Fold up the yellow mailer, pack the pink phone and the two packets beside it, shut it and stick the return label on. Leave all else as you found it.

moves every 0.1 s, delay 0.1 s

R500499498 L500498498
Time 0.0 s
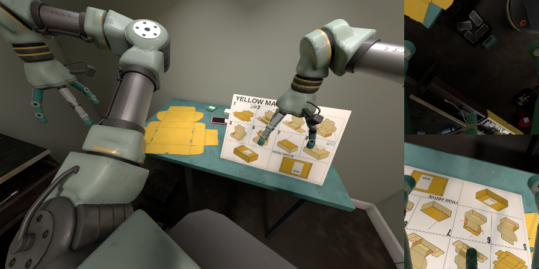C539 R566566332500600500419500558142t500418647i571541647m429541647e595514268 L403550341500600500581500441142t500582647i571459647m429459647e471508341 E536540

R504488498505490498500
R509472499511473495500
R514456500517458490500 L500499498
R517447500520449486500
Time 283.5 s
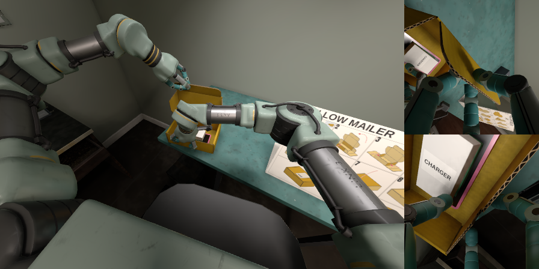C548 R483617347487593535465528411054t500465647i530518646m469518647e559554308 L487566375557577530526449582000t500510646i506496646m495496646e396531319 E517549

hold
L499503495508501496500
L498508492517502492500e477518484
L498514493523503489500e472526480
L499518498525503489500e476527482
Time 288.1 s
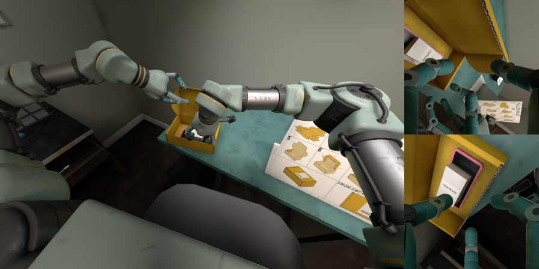C548 R502598339487593535464529411054t500465647i531518646m470517647e578540305 L482570362563567540523435573053t500535646i530483646m470482647e382537308 E517549

R501499498
R505498498499502502500 L499498500497499500500
R523494497496511510500 L487497508485493498500
R543488497492522520500 L473495517470486496500
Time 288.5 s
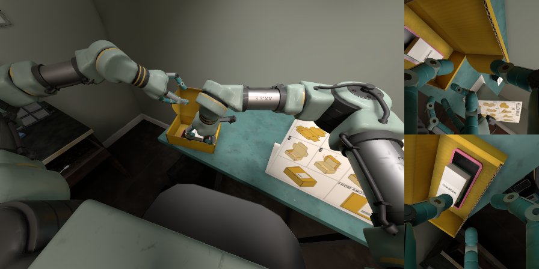C548 R502598339486593535463528411054t500465647i531518646m469517647e579540305 L482570362563568539523436574054t500535646i530483646m470482647e383537308 E517549

R561484497488531528500 L461493524458480495500
R569482498485536531500 L458491526452477495500
R569483506480538532500 L457491528450475497500
R563483517477538532500 L458494530449472499500
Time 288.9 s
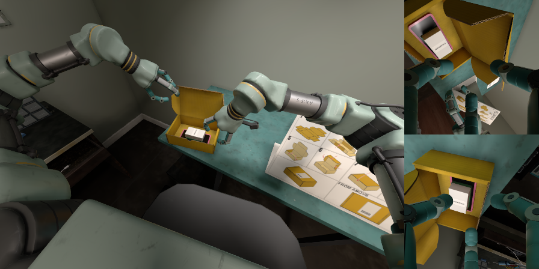C548 R519593338470591530432502427054t500465647i531518646m469517647e599549297 L470569370560578520502474596054t500535646i530483646m470482647e384536309 E517549

R549485535474535530500 L463502535450468501500
R536488550473531526500 L472512541452465502500
R522491560474526522500 L487524544459463503500
R514494563475523519500 L500534543467464503500
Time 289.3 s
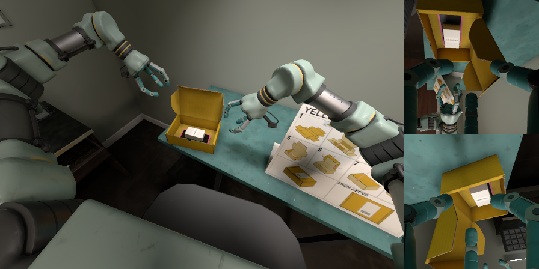C548 R534589350452585520416462462054t500465647i531518646m469517647e610558289 L458570381557582495469527591054t500535646i530483646m470482647e393532318 E517549

R508496558477520516500 L509538537477467504500
R506496551480517513500 L512537530483472503500
R504497543482515511500 L513533524487476503500
R498497531487510508500 L515523514491482502500
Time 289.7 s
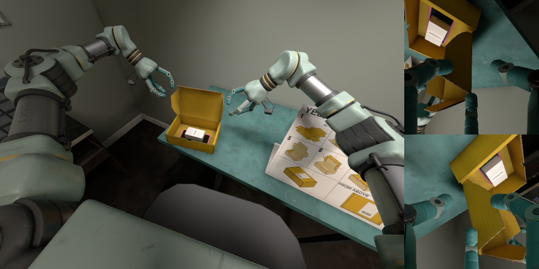C549 R536588367440580510420441493054t500465647i531518646m469517647e599557296 L461582392557582492440548564054t500535646i530483646m470482647e406535327 E517549

R489498519 L518513504e514506507
R487498508 L516504497e507500503
R491498501500501500500
R497498498
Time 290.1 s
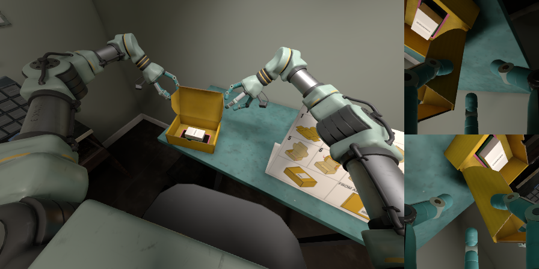C549 R534587374436577507423436503054t500465647i531518646m469517647e588553301 L465587395556582494432550553054t500535646i530483646m470482647e411538330 E517549

hold
L502498498
hold
hold
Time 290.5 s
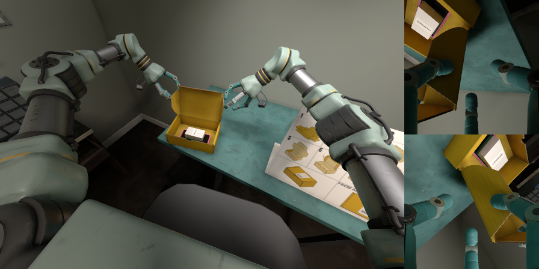C548 R533587375437577507423436504054t500465647i531518646m469517647e587553302 L466587395557582495432550554054t500535646i530483646m470482647e411537330 E517549

hold
R500499497
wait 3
R495498497 L506498494
R489498496500501500500 L511498491
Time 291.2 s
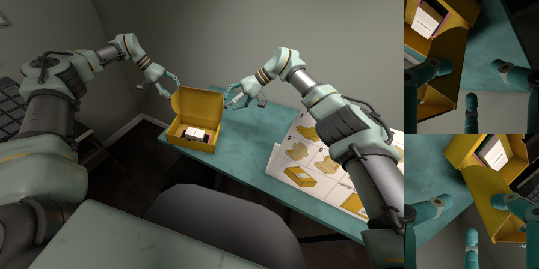C548 R533587374437577508423436504054t500465647i531518646m469517647e587553302 L466587395557582495432550554054t500535646i530483646m470482647e411537330 E517549

R484498496 L515497488
R484498496 L514497489
R487498496 L511497490
R491498495 L508498491
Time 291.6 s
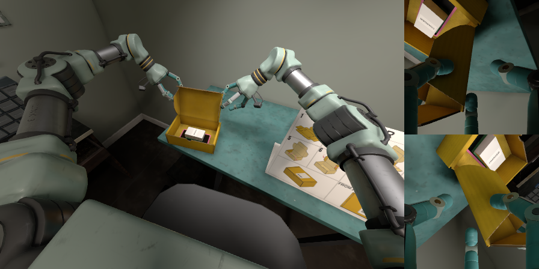C548 R529587374437577508423437504054t500465647i530517646m469517647e586553302 L470586392556582495432550554054t500535646i530484646m470482647e409537329 E517549

R493498488 L502498485i500498500
R493499480501500500500 L498499479
R493501474503500499500 L494501474502500499500
R493503473505500499500i500502501 L494503473505500498500i500498501
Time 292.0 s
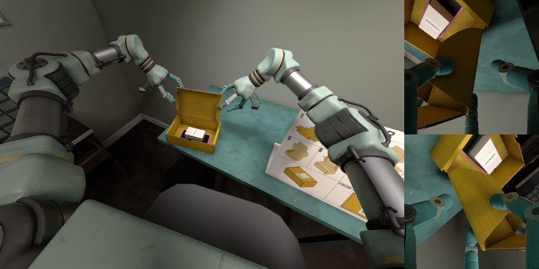C549 R526587371437577508423437504054t500465647i530517646m469517647e588555301 L470586388556582495432550554054t500535646i530483646m470482647e406537327 E517549

R494506476508500498500 L494506476507500498500i500498501
R496507481509500498500 L496508480508500498500
R496509484510500497500 L496509484508500498500
R497509486509500497500 L498509486508501497500
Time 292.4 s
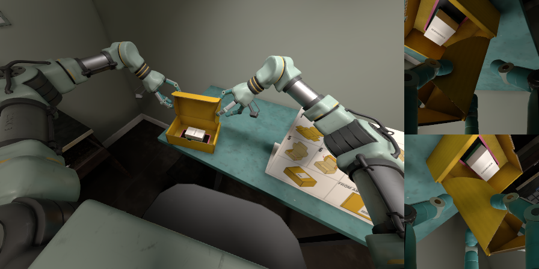C548 R524589364439578515421438499054t500465647i530518647m469517647e595560298 L469589381558581501433547557055t500535646i530482647m469482647e397539322 E517549

R498507490507500498500 L498506490
Rm501500500 L500503493i500499500
hold
L501499498m502501500
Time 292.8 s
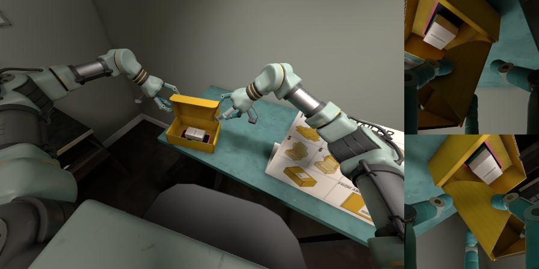C548 R524591362441578520420441495055t500465647i530518647m469517647e599564295 L468591379560580505434546560055t500535646i530482647m469482647e392541318 E517549

hold
hold
R499502495503500499500m501500500e500508498 L499502495503499499500i500500499
R498505492507499498500i500500499 L498505492506499499500m502500499
R497508488510499497500 L497509488509500498500
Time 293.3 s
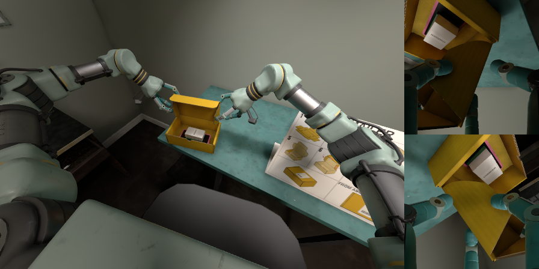C548 R523592362441578521420441494055t500465647i531518647m469517647e599564295 L468591379560580505435546560054t500535646i530482647m469483647e391541318 E517549

R497509487512500497500i500499499m502500500 L497510486510500497500
R497511486513500497500 L497511486511500497500
R497512486514500496500i499500500 L497511485512500497500
R496513485515500496500 L497512485512500496500i501500501
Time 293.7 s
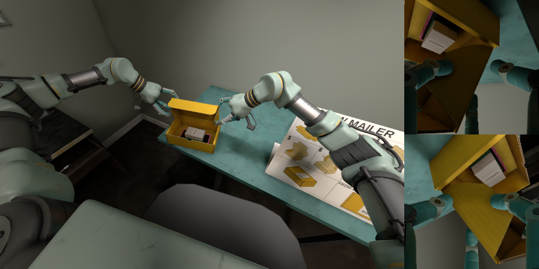C548 R523595359443577530418444487054t500465647i531517646m470518647e602569292 L467594376562577513435541564054t500535646i530482646m470483646e386544312 E517549

R496514485515500495500 L497513485513500496500
R496515485516500495500 L497515485513500496500m502500500
R497516486516500495500 L497516485514500496500
R497517486517500495500m502500499 L497517486514500496500
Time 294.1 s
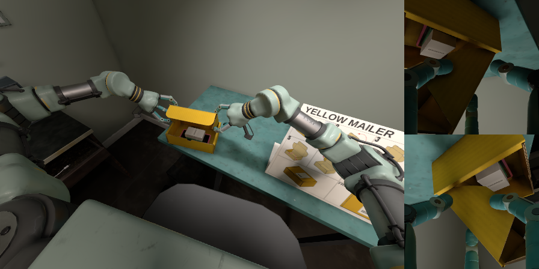C548 R521599355447574542415452479054t500465647i530517646m469518647e605574288 L466598372565572524437534570054t500535646i531483647m470483646e380547306 E517549

R497516488516500496500i500501501m502499499 L498516488514500496500i499500500
R498511491 L499511491510500497500
R499506495506500499500
Li499499500
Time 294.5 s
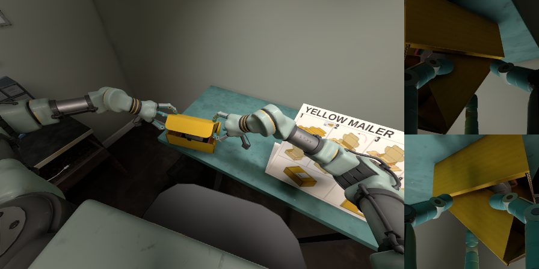C548 R521604352451568554413460471054t500465647i530517647m469518646e607581284 L465604369568565534438527574054t500535646i531483647m469482646e376550300 E517549

Ri501501500m503499499
hold
Ri501501500
R503498498499497497500t500492500i509506500m495503500 L500498498501503503500
R506495497498491492500t500485499i517511499m487507500 L499497497503508508500i499498500
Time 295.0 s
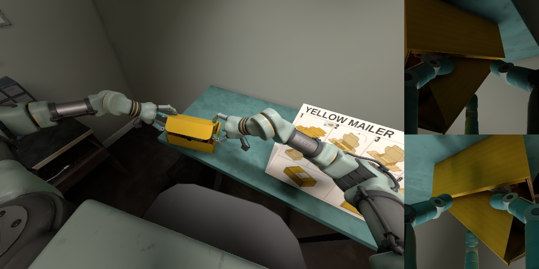C548 R520605352451567556413461470055t500465647i530517647m469518646e608582283 L465604369569564535438526574054t500535646i530483647m469482646e375551299 E517549

R517488495498491492500t500487500i518511499m486508500 L499498496503510511500
R532478493500497496500i510506499m490506500 L499500495i500499500m503500500
R532468484502500496500i501500500m497502500 L499502495501504505500
R515460470501495489500i497498500 Li501500500m504500500
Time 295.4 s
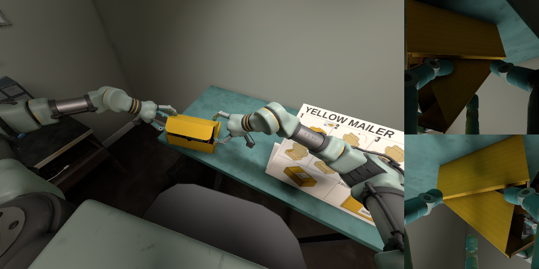C548 R524603351452571551413466465086t500451647i547527646m456525646e611576283 L464604368566569531443519580055t500535646i530482647m468483647e376550300 E517549

R491457459500487479500 L501500496i500501500m505499500
R474456454499480471500e478419535
R460463460499474465500
R448474472501470459500
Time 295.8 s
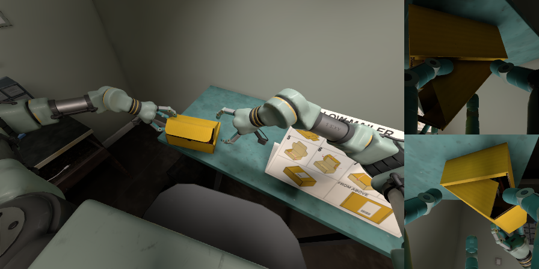C548 R526590341459578548412481456085t500450647i544526646m456526646e612561287 L463605367565569531443518580054t500535646i530483647m469484647e375550301 E517549

R437488486502467456500 Lm505499499
R430500499503466455500 Lm505499499
R427508507502466456500
R426513511501466457500 Lm505499499
